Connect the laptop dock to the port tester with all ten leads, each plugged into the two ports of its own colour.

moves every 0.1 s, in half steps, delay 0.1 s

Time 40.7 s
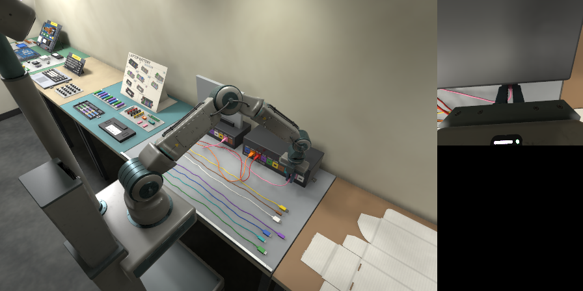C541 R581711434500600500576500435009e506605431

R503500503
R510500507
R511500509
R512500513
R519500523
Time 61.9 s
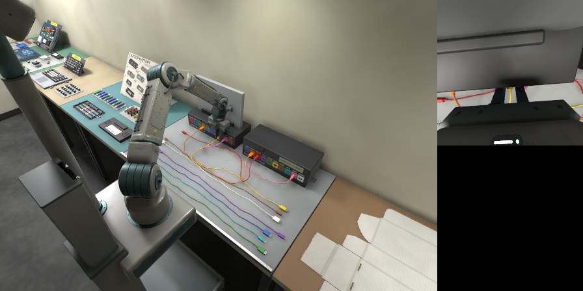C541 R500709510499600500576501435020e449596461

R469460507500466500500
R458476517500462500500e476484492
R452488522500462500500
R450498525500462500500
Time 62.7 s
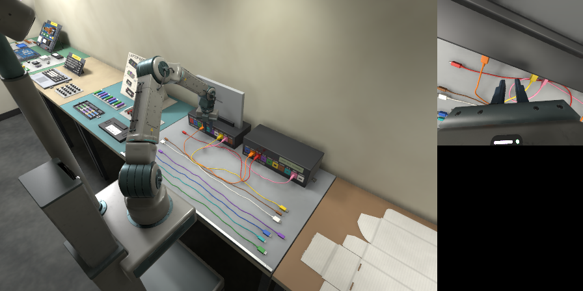C541 R483702517499600500598501481020e442592459

R451502526500462500500
R452502525500462500500
R451502524500460500500
R450502525500460500500
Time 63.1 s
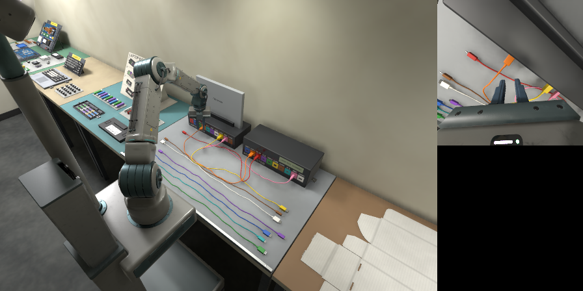C541 R473702522499600500600501508020e439593459

R451502526500462500500
R452504525500462500500e481510506
R452502525500462500500e481510506
R450504525500462500500e484510506
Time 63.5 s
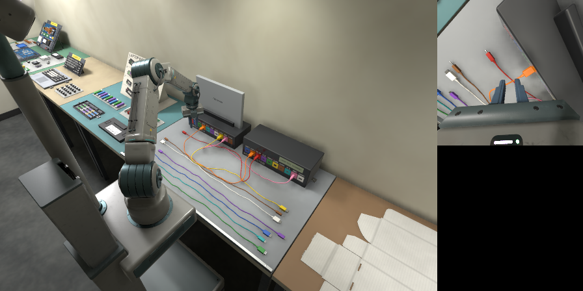C541 R463703527500600500594500535020e436595460

R451506526501460501500e487512507
R454514524501460501500e488516511
R458520522500462500500
R467530517500464500500
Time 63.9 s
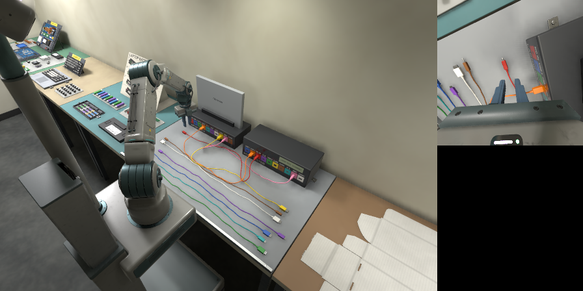C541 R453705532499600500580501560020e433598462

R478534512500468500500
R491524505500480500500
R497508503
hold
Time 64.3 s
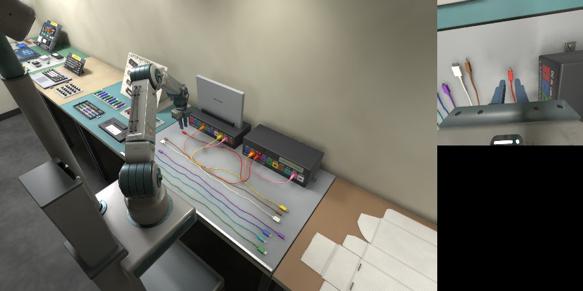C541 R449710534500600500568500574020e433601464

hold
R501518499
R501536499500502500500
R501548499
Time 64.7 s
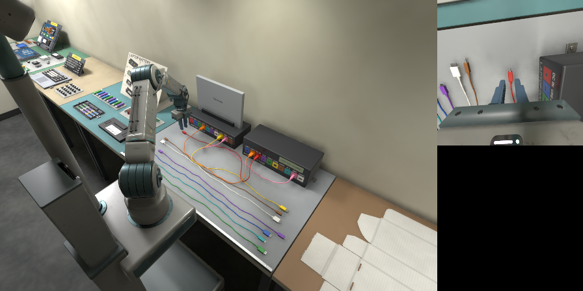C541 R449714534500600500568500573020e434603465

R501546501
R501536499
R501522499
R500510500
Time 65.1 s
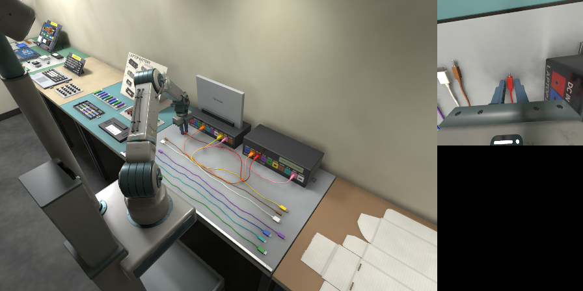C541 R449721534500600499568500573020e434607468

hold
R500502500500500500480
hold
hold
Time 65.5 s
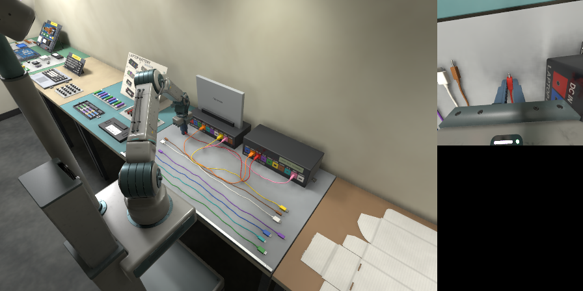C541 R449721534500600500568500573011e434607468

hold
R500494500500502500500
R500480500500506500500
R500468500500514500500
R499468499500528500500
R500472500500538500500
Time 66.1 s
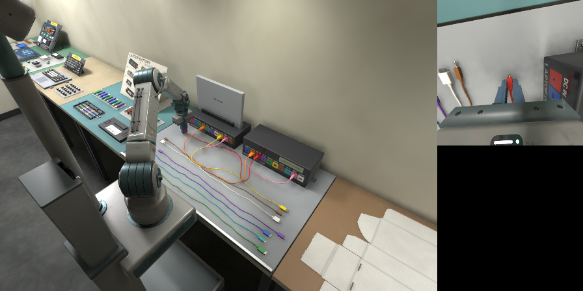C541 R449717534500600500573500568011e433605466

R501474501500540500500
R499476501500540500500
R500476500500542500500
R500476503500542500500
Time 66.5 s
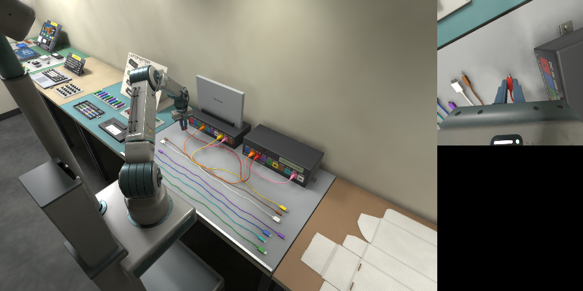C541 R449712534500600500590500544011e431602465

R501474501500540500500e479494495
R500476503500540500500e479496495
R501476504501540499500
R503478506499542499500
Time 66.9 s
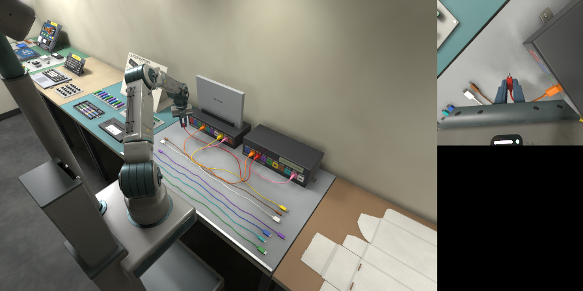C541 R449707535500600500599500517011e427601464

R503478509500542500500
R501484513500540500500
R502488517500540500500
R504498519500540500500
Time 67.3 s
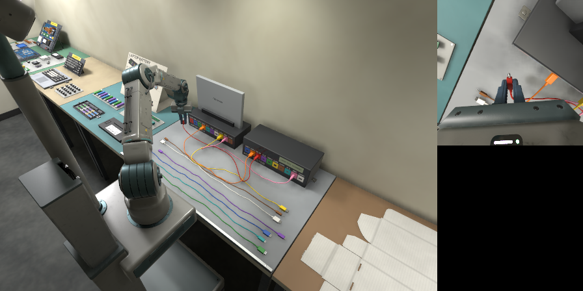C541 R450703537500600500599500488011e426602464

R506508519500540500500
R506514516500542500500
R508516514501542499500
R507520513501540499500
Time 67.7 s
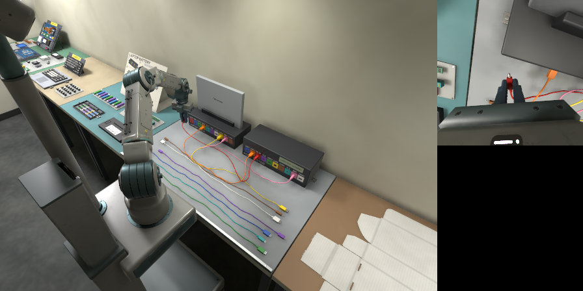C541 R451705541500600500591500459011e425607467

R507520510501540499500
R508524509500534500500
R505524509500524500500
R507522507500512500500
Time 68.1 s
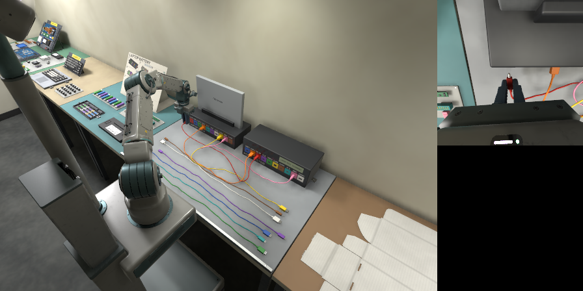C541 R452709543500600500578500437011e425613469

R507510507
R507502505
hold
hold
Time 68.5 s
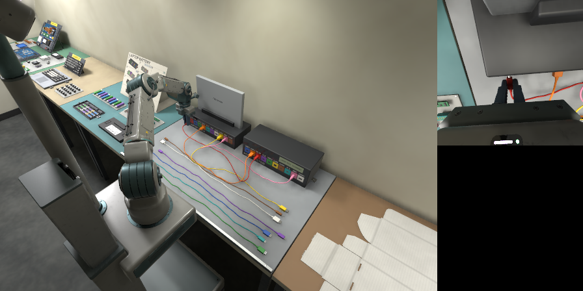C541 R453711544500600500576500435011e426614470

R500500500
hold
R503500503500502500500
R504500507503504500500
R510500510504504499500
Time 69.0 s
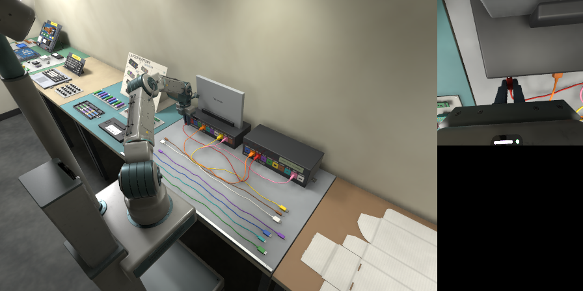C541 R454711545500600501575500434011e426615470

R510500510
R514500515
R520500522
R523500525
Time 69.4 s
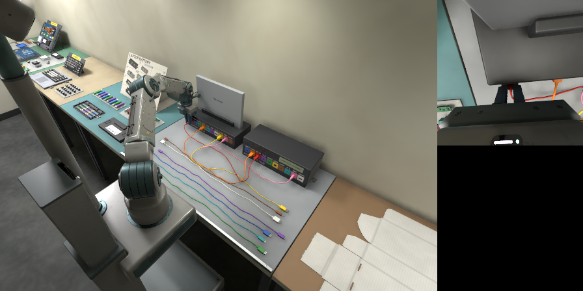C541 R456711547500600501574500433011e428617471

R520500522
R511500512
R503500503e485490495
R497500497
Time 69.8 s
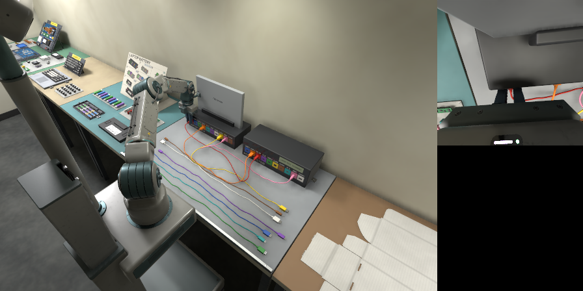C541 R456711548500600501575501434011e429619472

hold
hold
hold
R500500497500500500510
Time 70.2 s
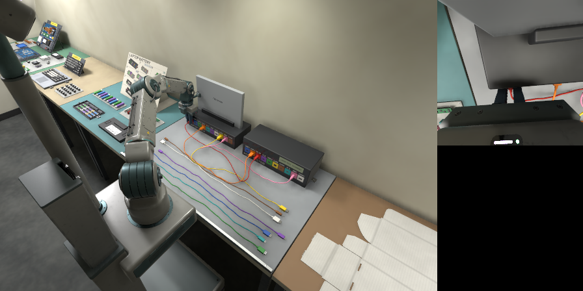C541 R456711548500600502575501433011e428617471

R500500497500500500506
hold
hold
R499494499
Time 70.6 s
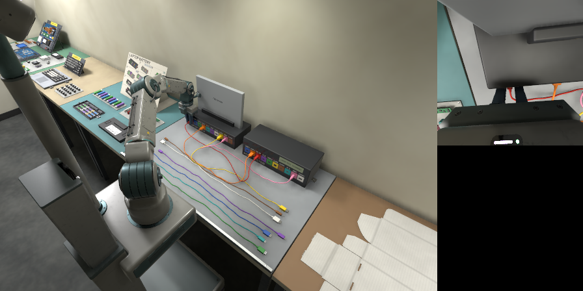C541 R456711548500600502575501433017e428617471

R500470492500504500500
R504446480500510500505
R526446451500518500500
R550464424500524500500
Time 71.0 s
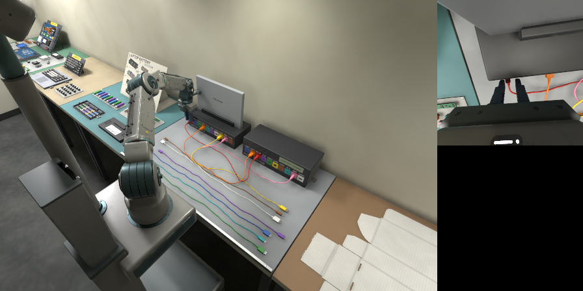C541 R458703543501600502570501429022e427609468

R566484409500526500500e504436469
R570494408500526500500e510448472
R571500406499528501500e516458477
R574502407499528501500
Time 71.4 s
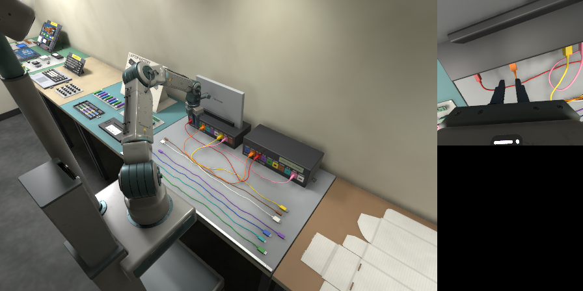C541 R472702525501600502556502417022e429598462

R573500408500528500500
R571500409499528499500
R571500406497528500500
R573502408499528501500
